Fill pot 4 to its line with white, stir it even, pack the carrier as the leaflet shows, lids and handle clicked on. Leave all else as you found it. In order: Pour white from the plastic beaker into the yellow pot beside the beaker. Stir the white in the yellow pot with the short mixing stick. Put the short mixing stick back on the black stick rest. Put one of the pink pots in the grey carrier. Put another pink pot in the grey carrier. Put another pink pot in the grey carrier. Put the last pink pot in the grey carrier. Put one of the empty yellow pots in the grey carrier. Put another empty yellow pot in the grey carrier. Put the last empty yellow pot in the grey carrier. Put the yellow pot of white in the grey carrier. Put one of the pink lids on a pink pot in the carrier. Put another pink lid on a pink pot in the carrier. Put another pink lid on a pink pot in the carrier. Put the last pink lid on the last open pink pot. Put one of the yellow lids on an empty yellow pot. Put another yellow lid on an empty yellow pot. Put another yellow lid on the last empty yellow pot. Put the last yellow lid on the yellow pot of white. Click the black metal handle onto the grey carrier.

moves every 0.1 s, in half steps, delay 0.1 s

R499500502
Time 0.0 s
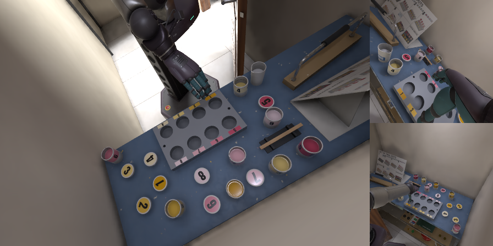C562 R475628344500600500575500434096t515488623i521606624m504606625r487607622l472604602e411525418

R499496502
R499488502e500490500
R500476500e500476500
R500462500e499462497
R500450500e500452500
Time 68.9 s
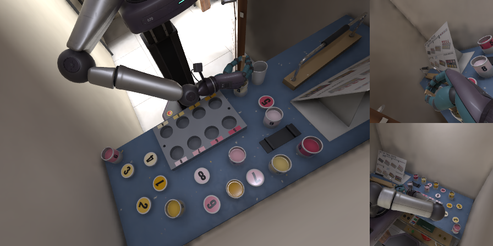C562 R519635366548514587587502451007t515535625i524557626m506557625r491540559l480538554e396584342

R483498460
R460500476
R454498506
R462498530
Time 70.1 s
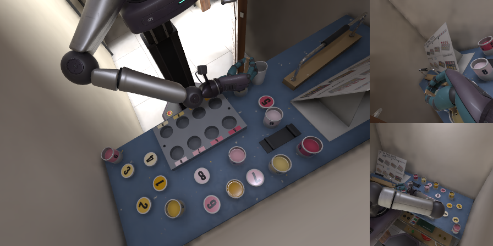C562 R521635362548514587587502452007t515535625i524557626m506557625r491540559l480538554e398584340

R454500506
R462500530
R491498539
R516498535
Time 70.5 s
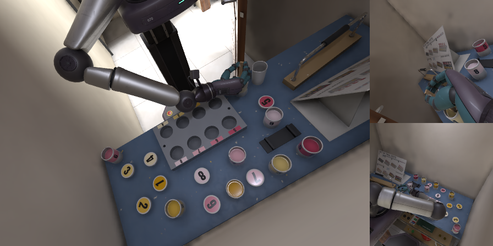C562 R515635361548515586587502451007t515535625i524557626m506557625r491540559l480538554e394581343

R522498522
hold
hold
R500500502
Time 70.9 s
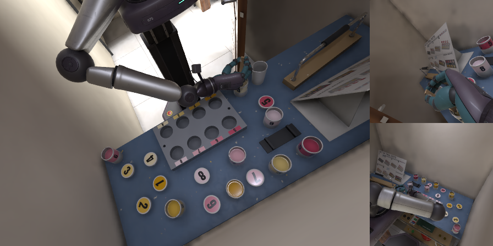C562 R517635365548514587587502451007t515535625i524557626m506557625r491540559l480538554e395583343

hold
hold
hold
hold
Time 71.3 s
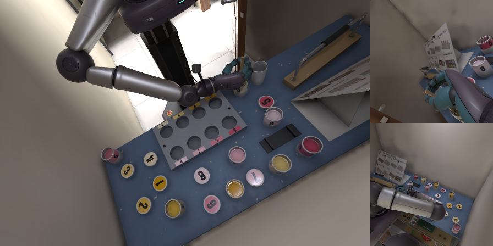C562 R517635365548514587587502451007t515535625i524557626m506557625r491540559l480538554e395583343

hold
R516498501500502502500
R531498496
R530498479
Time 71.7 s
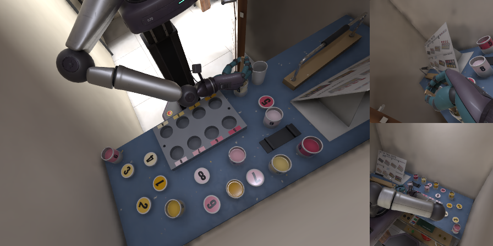C562 R518635365548515586587502451007t515535625i524557626m506557625r491540559l480538554e395583343

R511500461
R482500462
R460498476
R454498508
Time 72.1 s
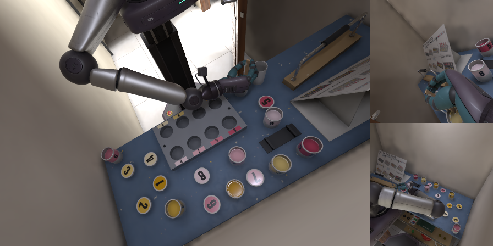C562 R521635360548515586587502451007t515535625i524557626m506557625r491540559l480538554e398583340

R462498532
R489500547
R514500543
R531500520
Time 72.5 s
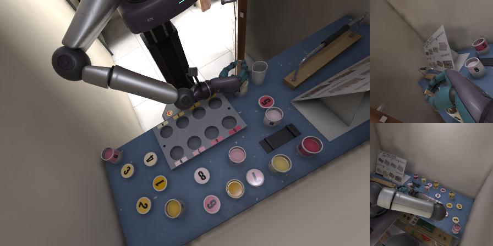C562 R514635363549515586587502450007t515535625i524557626m506557625r491540559l480538554e393581343

R533498496
R516498481
R499496482
R490482490
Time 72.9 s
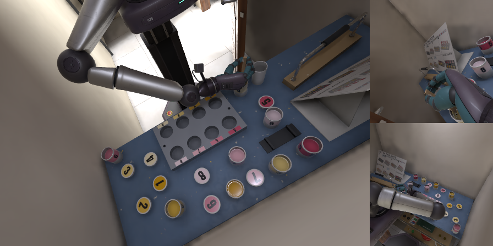C562 R519635364548515586587502451007t515535625i524557626m506557625r491540559l480538554e396583342

R492462499
R496446501
R498440502
R500438502
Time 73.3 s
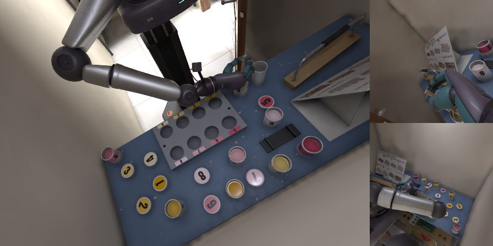C562 R518630362549515586587502451007t515535625i524557626m506557625r491540559l480538554e394579341

R500440502
R500440502
R500444502
R499460504
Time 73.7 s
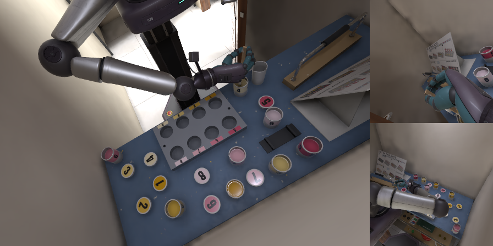C562 R518620362549515586587502451007t515535625i524557626m506557625r491540559l480538554e392572340

hold
R500494502
hold
hold
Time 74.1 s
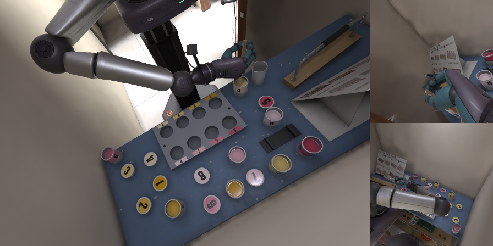C562 R518615362548515586587502451007t515535625i524557626m506557625r491540559l480538554e392568340

hold
hold
hold
hold
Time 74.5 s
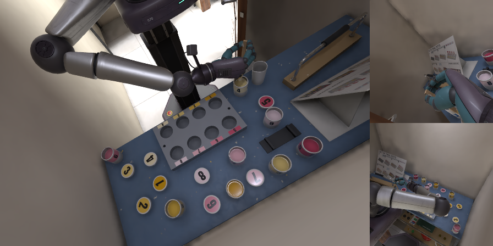C562 R518615362548515586587502451007t515535625i524557626m506557625r491540559l480538554e392568340

hold
hold
hold
hold
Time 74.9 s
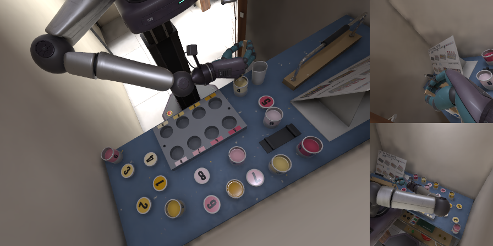C562 R518615362548515586587502451007t515535625i524557626m506557625r491540559l480538554e392568340

hold
hold
hold
hold
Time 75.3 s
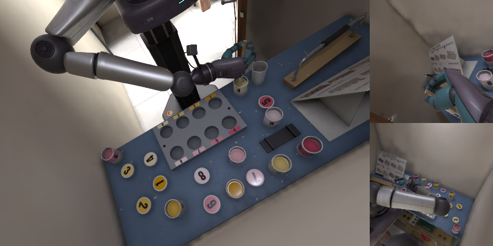C562 R518615362548515586587502451007t515535625i524557626m506557625r491540559l480538554e392568340

hold
hold
hold
hold
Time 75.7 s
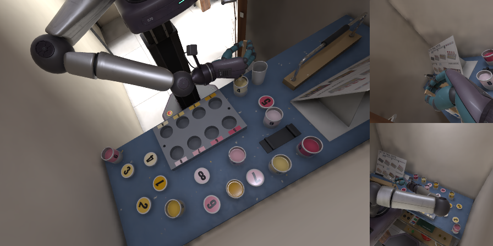C562 R518615362548515586587502451007t515535625i524557626m506557625r491540559l480538554e392568340

hold
hold
hold
hold
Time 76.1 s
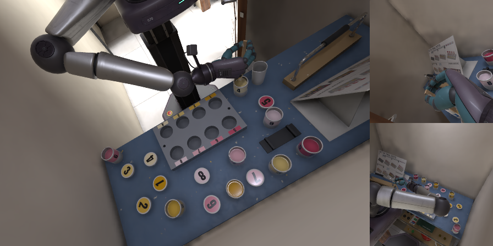C562 R518615362548515586587502451007t515535625i524557626m506557625r491540559l480538554e392568340

hold
hold
hold
hold
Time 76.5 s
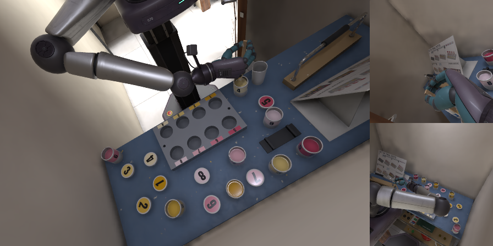C562 R518615362548515586587502451007t515535625i524557626m506557625r491540559l480538554e392568340

hold
hold
hold
hold
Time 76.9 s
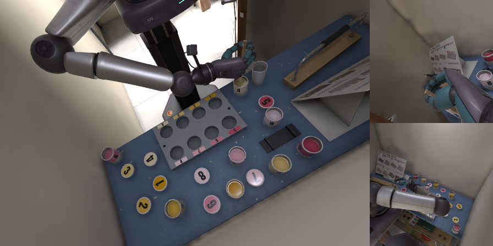C562 R518615362548515586587502451007t515535625i524557626m506557625r491540559l480538554e392568340

hold
hold
hold
hold
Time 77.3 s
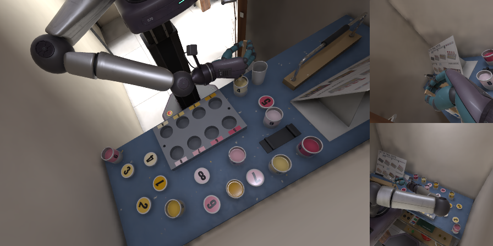C562 R518615362548515586587502451007t515535625i524557626m506557625r491540559l480538554e392568340

hold
hold
hold
hold
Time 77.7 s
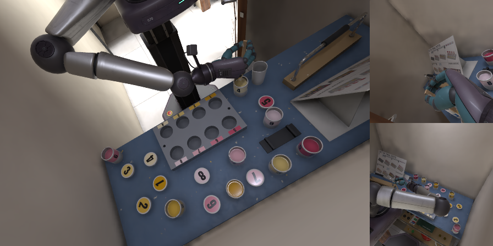C562 R518615362548515586587502451007t515535625i524557626m506557625r491540559l480538554e392568340

hold
hold
hold
hold
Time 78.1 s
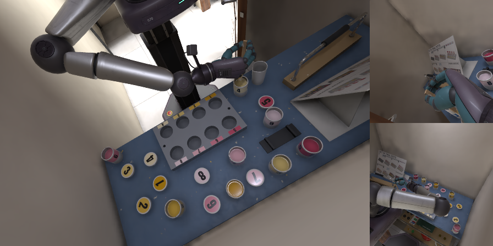C562 R518615362548515586587502451007t515535625i524557626m506557625r491540559l480538554e392568340

hold
hold
hold
hold
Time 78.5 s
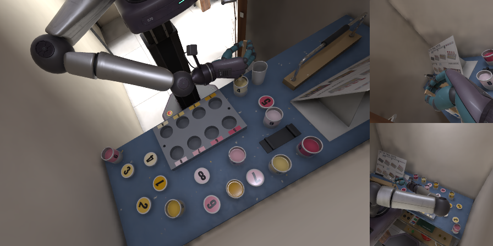C562 R518615362548515586587502451007t515535625i524557626m506557625r491540559l480538554e392568340

hold
hold
hold
hold
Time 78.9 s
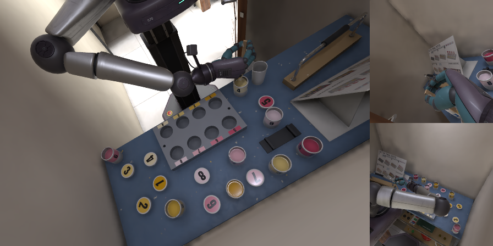C562 R518615362548515586587502451007t515535625i524557626m506557625r491540559l480538554e392568340

R502478498497502504500
R510462490492504509500
R528476469480510521500
R549508446466516532500
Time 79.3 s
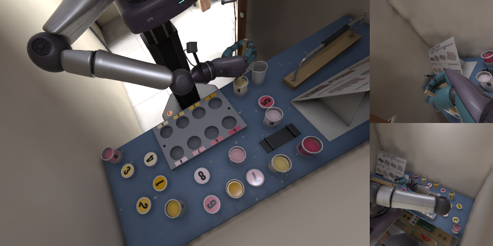C562 R519612362549517585586503450007t515535625i524557626m506557625r491540559l480538554e391565340

R562538430458522541500
R567550425453524544500
R569556425451526546500
R569558425451526548500
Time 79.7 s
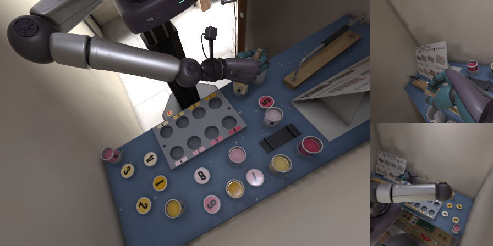C562 R528618350551545573579510439007t515535625i524557626m506557625r491540559l480538554e403550331

R571560425451526548500
R571562425451526548500
R572562426449524548500
R572560426449524548500
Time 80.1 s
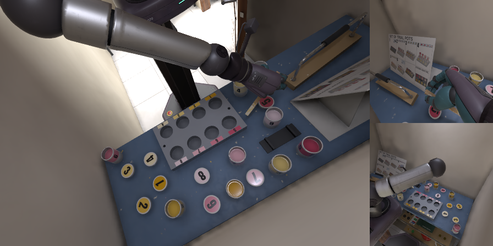C562 R540630336542576549566511426007t515535625i524557626m506557625r491540559l480538554e431531325

R573558426449524546500
R570558427451524544500e751460595
R565564433454524540500e725500602
R558572439459520537500e692538596
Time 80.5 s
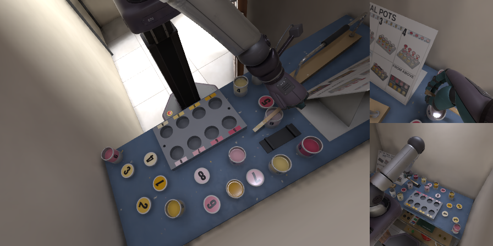C562 R551642323524595520553505415007t515535625i524557626m506557625r491540559l480538554e473518333

R543582455468516529500e645568573
R528590469476510522500e603584549
R513588482485506514500
R504578491
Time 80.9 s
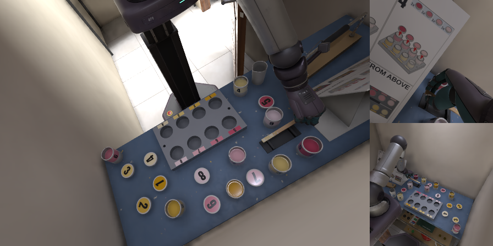C562 R560655313507600499544496410007t515535625i524557626m506557625r491540559l480538554e500527346

R498552498
hold
R498508502
hold
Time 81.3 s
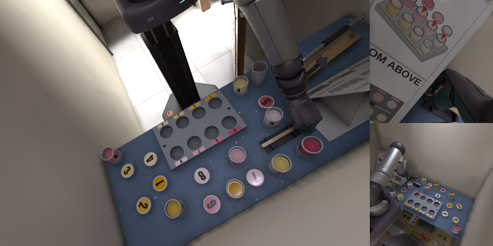C562 R561666312504600496543495410007t515535625i524557626m506557625r491540559l480538554e505537347

hold
hold
hold
hold
